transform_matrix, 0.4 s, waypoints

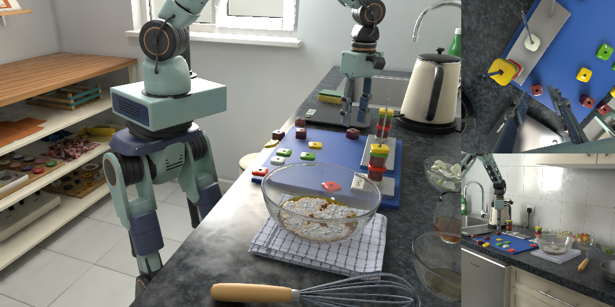R 421 355 77, 0 0 -100, -26 -97 0, 48. Base. Camera 966 -628 442, -67 62 -41, 68 73 0
matrix: 0.967 -0.255 0.003 0.421 -0.255 -0.967 -0.002 0.355 0.003 0.001 -1.000 0.077; gripper: 0.048
base: 0.000 0.000 0.000

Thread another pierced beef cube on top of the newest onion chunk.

matrix: 0.955 -0.295 0.003 0.421 -0.295 -0.956 -0.003 0.356 0.004 0.002 -1.000 0.044
